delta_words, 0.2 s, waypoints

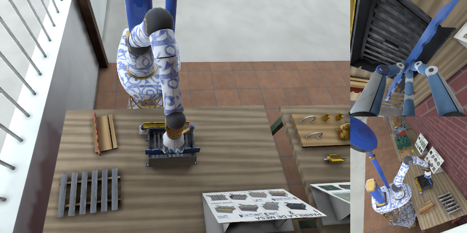R 43 951 352, 1 100 -9, 6 -9 -99, 0, tips 0 -10 146, 5 5 146, -6 5 145. Base. Camera 1114, 5 87 48, 100 -6 0

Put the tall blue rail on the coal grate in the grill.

R down 1 near 1 tipaway 0 open 22t500523486i475484478m525485479 B500500500
